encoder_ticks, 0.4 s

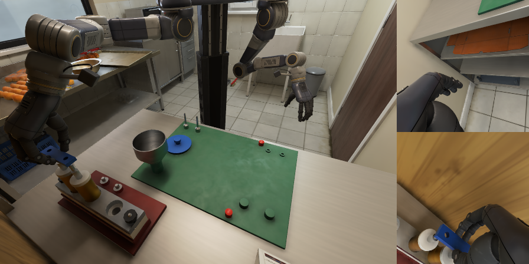R joints 70 94 -85 65 65 -71 36, 536 -590 1052, -11 -9 -99, 76 -65 -2, 19, tips 15 30 124, 24 64 125, 6 64 125, -10 43 56, -22 42 51. L joints 18 -23 10 130 18 -78 -25, 302 269 833, -9 0 -100, -100 0 9, 96, tips 15 12 123, 21 -106 124, 4 -106 125, -13 -107 122, -28 -104 102. Torso joints 590. Base. Camera 898 -341 1321, -76 17 -63, 26 96 -6
2847,3120,1079,2783,2782,1239,2456,19,15,30,124,24,64,125,6,64,125,-10,43,56,-22,42,51,2252,1786,2158,3525,2248,1160,1762,96,15,12,123,21,-106,124,4,-106,125,-13,-107,122,-28,-104,102,590,0,0,2048

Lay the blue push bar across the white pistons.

2858,3102,1072,2809,2750,1257,2508,5,16,42,121,22,59,123,5,57,122,-11,43,55,-21,42,51,2252,1786,2158,3524,2248,1160,1762,96,15,12,123,21,-106,124,4,-106,125,-13,-107,122,-28,-104,102,590,0,0,2048
